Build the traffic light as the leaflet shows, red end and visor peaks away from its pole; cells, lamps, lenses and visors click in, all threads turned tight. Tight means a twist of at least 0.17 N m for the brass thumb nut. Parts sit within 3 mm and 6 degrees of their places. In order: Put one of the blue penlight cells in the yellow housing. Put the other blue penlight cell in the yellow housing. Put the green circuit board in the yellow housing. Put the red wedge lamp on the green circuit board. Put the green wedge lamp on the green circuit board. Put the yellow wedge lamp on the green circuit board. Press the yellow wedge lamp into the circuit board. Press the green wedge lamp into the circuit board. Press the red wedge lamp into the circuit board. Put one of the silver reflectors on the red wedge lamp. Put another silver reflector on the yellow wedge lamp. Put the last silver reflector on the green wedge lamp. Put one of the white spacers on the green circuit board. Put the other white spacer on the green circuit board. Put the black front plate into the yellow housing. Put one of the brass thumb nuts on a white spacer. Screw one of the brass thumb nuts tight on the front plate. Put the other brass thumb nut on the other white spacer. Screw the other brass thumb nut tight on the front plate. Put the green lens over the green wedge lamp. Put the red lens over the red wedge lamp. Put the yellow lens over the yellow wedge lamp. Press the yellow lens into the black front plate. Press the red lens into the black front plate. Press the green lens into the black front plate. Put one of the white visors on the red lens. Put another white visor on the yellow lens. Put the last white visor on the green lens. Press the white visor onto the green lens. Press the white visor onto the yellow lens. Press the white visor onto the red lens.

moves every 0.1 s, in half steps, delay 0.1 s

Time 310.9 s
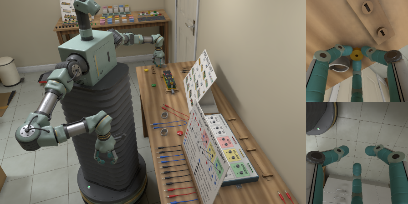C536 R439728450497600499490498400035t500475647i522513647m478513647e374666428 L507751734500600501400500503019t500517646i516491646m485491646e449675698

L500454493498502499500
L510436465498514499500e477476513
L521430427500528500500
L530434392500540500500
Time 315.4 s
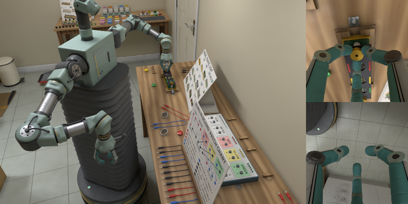C536 R439728450497600499490498400035t500475647i522513647m478513647e374666428 L521737687501600500590499544019t500517646i516491646m485491646e460644702

L498500499501658498500e501498498
L498500499501658498500
L497500500501658498500
L497500500501658498500
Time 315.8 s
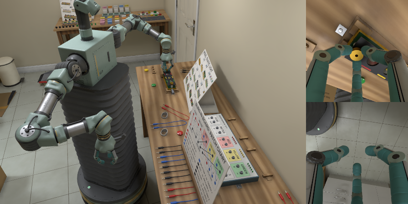C536 R439728450497600499490498400035t500475647i522513647m478513647e374666428 L521737687501600500593499464019t500517646i516491646m485491646e460644702

L497500500501660498500
L497500500501660498500e502500497
L498500499501660498500
L497500500501658498500
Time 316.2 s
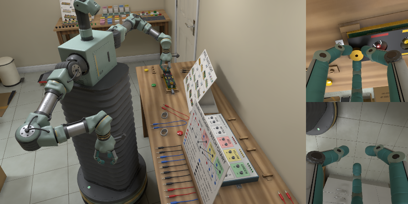C536 R439728450497600499490498400035t500475647i522513647m478513647e374666428 L521737687501600499537499407019t500517646i516491646m485491646e461642702

L497500500501658498500
L497500500501658498500
L498500499500658500500
L497500500500658500500e507498498
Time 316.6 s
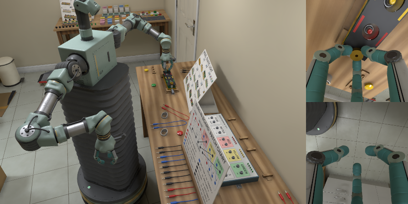C536 R439728450497600499490498400035t500475647i522513647m478513647e374666428 L521737687501600499457500410019t500517646i516491646m485491646e461642702

L497500500501650498500
L497500500501612498500
L498500499501568498500
hold
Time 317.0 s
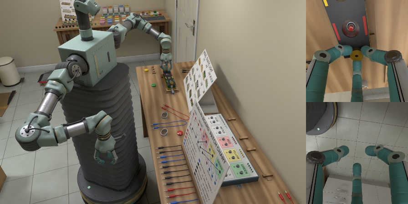C536 R439728450497600499490498400035t500475647i522513647m478513647e374666428 L521737687501600499408500461019t500517646i516491646m485491646e461641701

hold
hold
hold
L498498499500496503500t500494497i492505496m508505496
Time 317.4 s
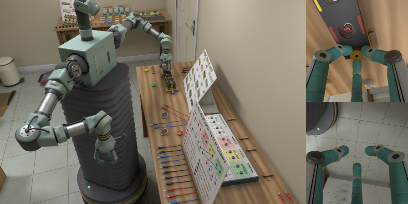C536 R439728450497600499490498400035t500475647i522513647m478513647e374666428 L521737687501600499405500469019t500517646i516491646m485491646e462641701

L498496499500490503500t500498499i497502499m503502499
L498496499500476503500t500501500i501500500m499500500
L498496499502458501500t500502500i502499500m499499500
L498496499500420500500t500503500i503498500m498499500
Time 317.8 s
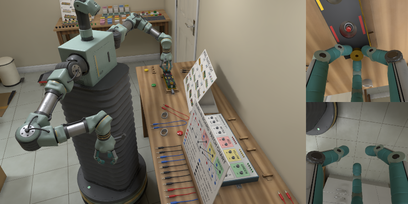C536 R439728450497600499490498400035t500475647i522513647m478513647e374666428 L521737687499600499407499463022t500519646i517491647m483490647e462641701

Re502502501 L498496499500382500500t500504500i504498500m497498500e497508500
L497496500500354500500i503498500
L499496502500340500500
L499496502500334500500t500501500m498499500
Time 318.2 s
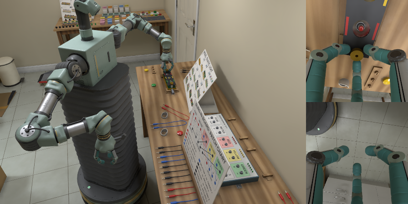C536 R439728450497600499490498400035t500475647i522513647m478513647e374666428 L521737687500600499442499418029t500523646i520489646m481488647e462642701

L497498500500332500500t500501500m499500500
L498496499500332500500e496506499
L498496499500332500500
L498496499500332500500
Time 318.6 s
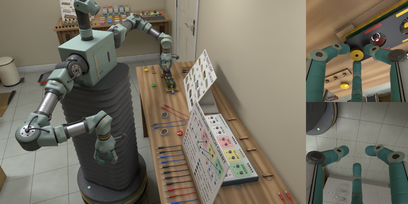C536 R439728450497600499490498400035t500475647i522513647m478513647e374666428 L521737687500600499525499403031t500524646i521488646m479488647e461642701

L497498500500332500500e496508499
L497498500500332500500
L497498500500330500500
L497498500500330500500
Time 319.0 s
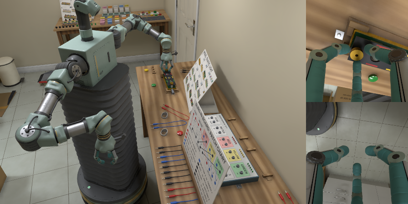C536 R439728450497600499490498400035t500475647i522513647m478513647e374666428 L521737687500600500590500457031t500524646i521488646m479488647e461643702

Re503502502 L497498500500330500500e497508500
L498498499500332500500
L498496499500332500500
L498496499500332500500
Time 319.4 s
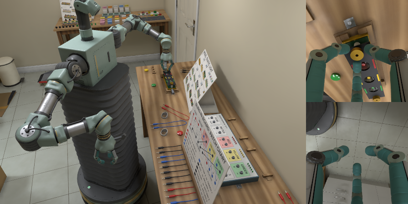C536 R439728450497600499490498400035t500475647i522513647m478513647e374666428 L521737687500600500591500542031t500524646i521488646m479488647e460644702

L498496499500332500500e498510499
L498498499500332500500
L498498499500332500500
L497498500500332500500
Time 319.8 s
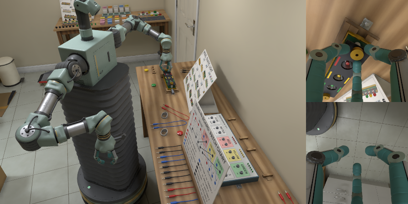C536 R439728450497600499490498400035t500475647i522513647m478513647e374666428 L521737687500600500526500596031t500524646i521488646m479488647e460645702

L497496500500332500500e501510498
L497496500500332500500
L498496499500330500500
L498498499500330500500e498514499
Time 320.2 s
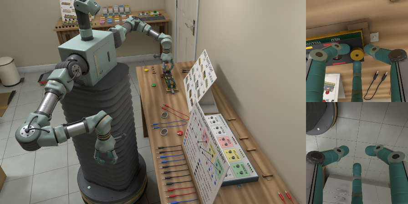C536 R439728450497600499490498400035t500475647i522513647m478513647e374666428 L521737687500600501443499582031t500524646i521488646m479488647e459646702

L498498499500338500500
L498498499500380500500
L497496500500428500500
hold
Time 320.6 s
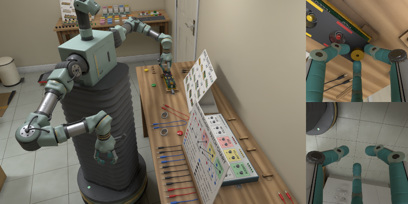C536 R439728450497600499490498400035t500475647i522513647m478513647e374666428 L521737687499600500402499518031t500524646i521488646m479488647e459648702

hold
hold
hold
L498498499500504497500t500496500i497502500m504502500
L500498500500510497500t500495500i496502500m505503500
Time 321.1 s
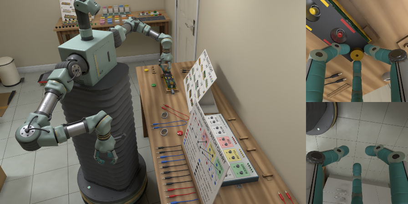C536 R439728450497600499490498400035t500475647i522513647m478513647e374666428 L521737687499600500401499510031t500524646i521488646m479488647e459648702

L500498500500524497500t500495500i496502500m505503500
L497496500498542499500t500495500i496502500m505503500
L497496500500578500500t500501500i496502500m501501499
L498498499500616500500t500501500i496503500m501500499
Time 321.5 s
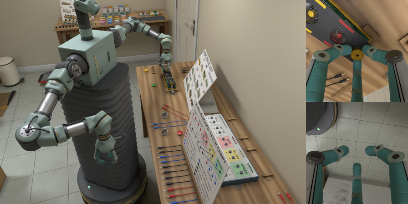C536 R439728450497600499490498400035t500475647i522513647m478513647e374666428 L521737687500600500402500519022t500519647i517490647m483491647e458648702

L500498500501646498500t500496499i498502499m506502498e506490499
L498498499500660500500t500491497i494505496m510504496
L497498500500666500500m510505496
L497498500500668500500t500491496i492507495m510506495e507494498
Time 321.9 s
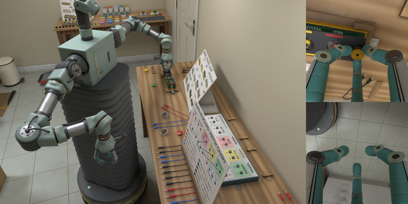C536 R439728450497600499490498400035t500475647i522513647m478513647e374666428 L521737687500600500433500575020t500519647i515490647m485491647e459646702

L498498499500668500500t500490496i491507495m511507495
L498498499500668500500t500490495i490508494m512507494
L498498499500668500500
L497498500500668500500m511507494e507498498
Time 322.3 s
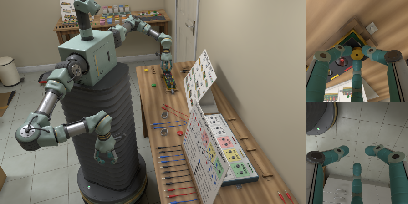C536 R439728450497600499490498400035t500475647i522513647m478513647e374666428 L521737687500600500514501599019t500518647i515490646m485492647e460645702

L499498502500670500500t500490496
L499496502500670500500
L499496502500670500500
L500498500498668499500
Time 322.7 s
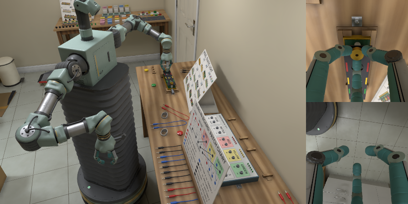C536 R439728450497600499490498400035t500475647i522513647m478513647e374666428 L521737687499600500585501553019t500518647i515491646m485491647e461644702

L500498500498668499500e501496498
L498498499498668499500
L498498499501670498500
L498498499501670498500
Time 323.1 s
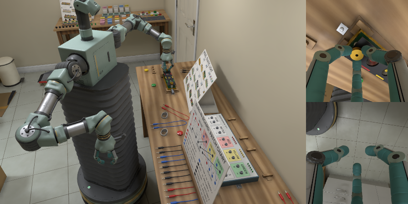C536 R439728450497600499490498400035t500475647i522513647m478513647e374666428 L521737687499600500595501469019t500518647i515490646m485491647e461643701

L500498500501670498500
L500498500500668500500e502500497
L501498498500668500500i490509494m511508494
L498498499500668500500
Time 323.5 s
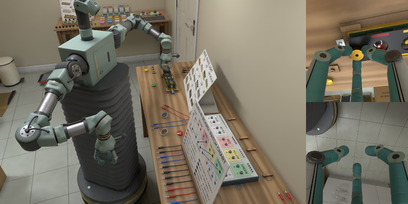C536 R439728450497600499490498400035t500475647i522513647m478513647e374666428 L521737688500600501536501407019t500518647i515490646m485491647e462642701

L498498499500670500500
L498498499500670500500
L500498497500670500500e504496498
L500498497500660500500
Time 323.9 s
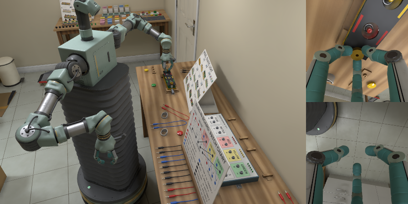C536 R439728450497600499490498400035t500475647i522513647m478513647e374666428 L521737688500600501452501412019t500518647i515491646m485492647e462642701

L498498499500620500500
L498498499500572500500
hold
Lt500491497i493508496m509506496
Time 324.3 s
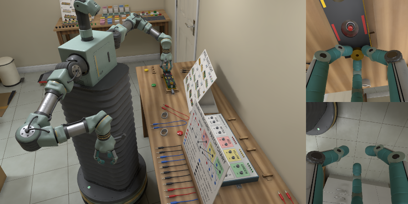C536 R439728450497600499490498400035t500475647i522513647m478513647e374666428 L521737688500600500407501464019t500518647i515491646m485492647e462641701

Lt500490496i492508495m510507495
Li491509495m511508495
Lt500492496i493506496m508506496
L498496499500496500500t500497499i498502499m503502499
L497496498498490499500t500501500i501500500m499499500
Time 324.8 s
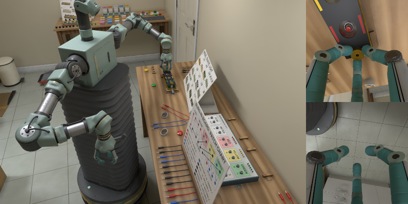C536 R439728450497600499490498400035t500475647i522513647m478513647e374666428 L521737688500600500405500469020t500519647i515491646m484492647e462641701

L497494498497478500500t500502500i502499500m498499500
L497496498497460500500t500503500i503498500m497499500
Re502500501 L497496500500422500500t500504500i504498500m497498500e497506500
L497496500500384500500m496498499
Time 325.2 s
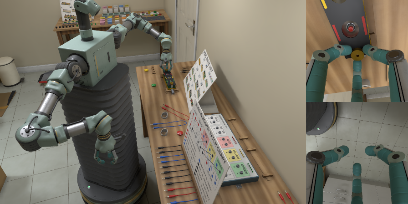C536 R439728450497600499490498400035t500475647i522513647m478513647e374666428 L521737687500600499410500457026t500522647i518490646m481490647e462641701

L497496500500354500500m498498499
L497496500500340500500
L497498500500334500500t500500499e498508499
L498496499500332500500
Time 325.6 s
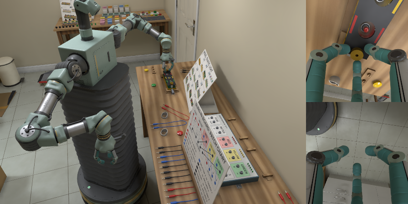C536 R439728450497600499490498400035t500475647i522513647m478513647e374666428 L521737687500600500461500408031t500524647i520489646m479488646e461642701

L498498499500332500500
L497496500500332500500
L497496500500332500500
Re502500501 L497498500500330500500e497508500
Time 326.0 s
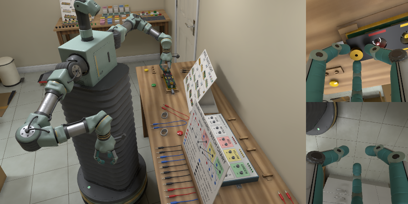C536 R439728450497600499490498400035t500475647i522513647m478513647e374666428 L521737687500600500545500411031t500524646i520489646m479488646e461643701

L498498499500330500500
L498498499500330500500
L498498499500332500500
L497498500500332500500e498508499
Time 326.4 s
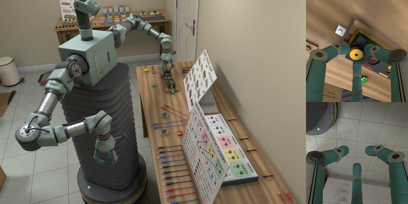C536 R439728450497600499490498400035t500475647i522513647m478513647e374666428 L521737687500600500598500478031t500524646i520489646m479488646e461644702

L498496499500332500500
L497496500500332500500
L497496500500332500500
L497498500500332500500e498508499
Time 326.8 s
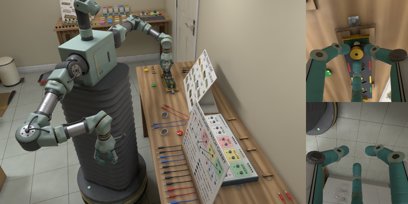C536 R439728450497600499490498400035t500475647i522513647m478513647e374666428 L521736687500600500580500560031t500524646i520489646m479488646e460644702

L498498499500332500500
L498498499500330500500
L498496499500330500500e497508500
L497496500500332500500
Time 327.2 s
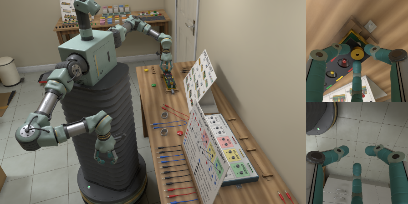C536 R439728450497600499490498400035t500475647i522513647m478513647e374666428 L521737687500600500505500600031t500524646i520489646m479488646e460645702

L497496500500332500500
L497498500500332500500e498512499
L498498499500332500500
L500498500500340500500
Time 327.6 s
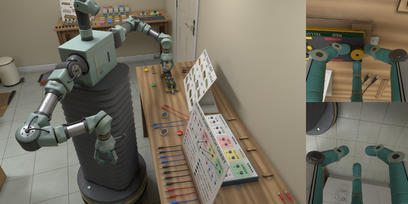C536 R439728450497600499490498400035t500475647i522513647m478513647e374666428 L521737687500600500426500568031t500524646i520489646m479488646e459646702

L498498499500380500500
L497498500500428500500
hold
hold
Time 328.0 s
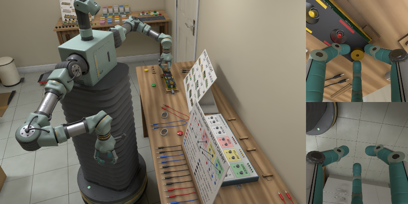C536 R439728450497600499490498400035t500475647i522513647m478513647e374666428 L521737687500600500401500513031t500524646i520489646m479488646e459647702

hold
hold
L498496499498504499500t500496500i497502500m503502500
L499496502500508500500i496502500m504502500
L499498502500522500500t500496500m504502500e494506501
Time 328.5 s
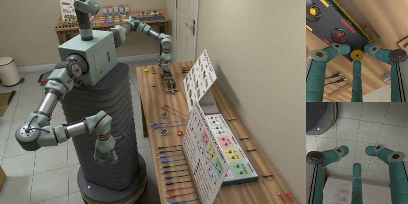C536 R439728450497600499490498400035t500475647i522513647m478513647e374666428 L521737687500600500401500511030t500523646i520489646m480488646e459647702

L499498502501540498500t500496500i496502500m504502500
L497498500501578498500t500496500i496502500m504502500
L497498500501616498500t500501500i501500500m502501500
L497498500500646500500t500497498i497503498m504502498
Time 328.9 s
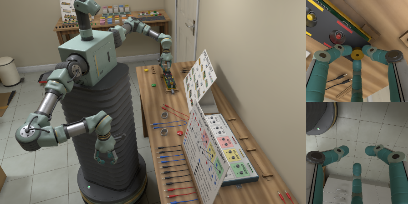C536 R439728450497600499490498400035t500475647i522513647m478513647e374666428 L521737687500600500404500528022t500519647i516490647m483490647e458648702

L498498499500660500500t500494497i492506496m508505496
L498498499500666500500t500491496i488508494m511506494e510492497
L498498499500668500500m510504495
L497498500500670500500i490507495
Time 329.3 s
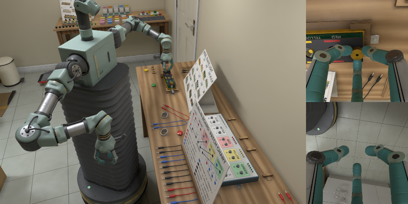C536 R439728450497600499490498400035t500475647i522513647m478513647e374666428 L521737687500600500451500587020t500519646i515491646m484492646e459646702

L497496500500670500500
L497496500500668500500i491508495e504496498
L498498499500668500500
L500498500500668500500
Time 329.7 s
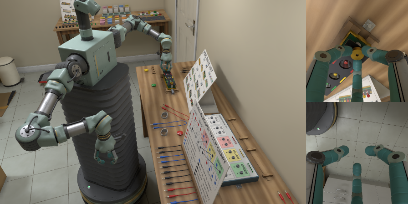C536 R439728450497600499490498400035t500475647i522513647m478513647e374666428 L521737687499600500536501593019t500518646i515490646m484492646e460645702

L500498500500668500500
L500496500500668500500
L498496499498668499500e504496498
L498498499498670499500
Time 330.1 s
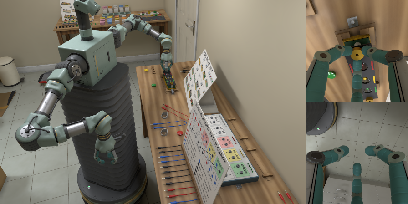C536 R439728450497600499490498400035t500475647i522513647m478513647e374666428 L521737687499600500594501533019t500518646i515491646m485492646e461644701

L498498499498670499500
L498498499500670497500e498500499
L498496499501668498500i491509494m510503495
L498496499501668498500
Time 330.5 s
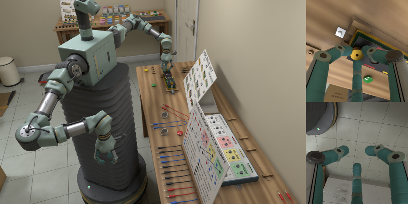C536 R439728450497600499490498400035t500475647i522513647m478513647e374666428 L521737687499600500586501449019t500518646i515491646m485492646e461643701

L498498499500668500500
L498498499500670500500
L498498499500670500500e502498497
L498496499500668500500
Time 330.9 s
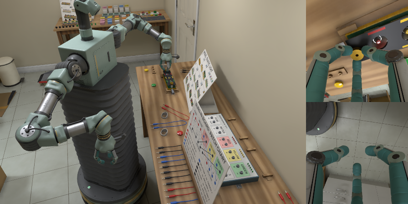C536 R439728450497600499490498400035t500475647i522513647m478513647e374666428 L521737687500600500516500401019t500518646i515491646m485491646e461642701

L498496499500668500500
L498496499500668500500
L498498499500662500500
L498498499500620500500
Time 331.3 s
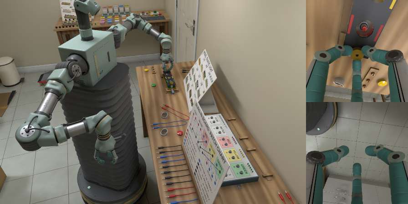C536 R439728450497600499490498400035t500475647i522513647m478513647e374666428 L521737688500600500434500425019t500518646i515491646m485491646e462642701

L498496499500572500500
L498496499500532500500
hold
hold
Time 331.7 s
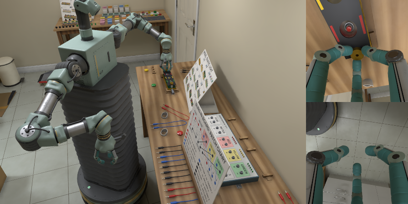C536 R439728450497600499490498400035t500475647i522513647m478513647e374666428 L521737687500600500406500467019t500518646i515491646m485491646e462641701

hold
L498496499500496500500t500495498i493507496m507503497
L497496498500490500500t500498499i498502499m503501499
L497496498500478500500t500501500i501500500m499500500e497506500
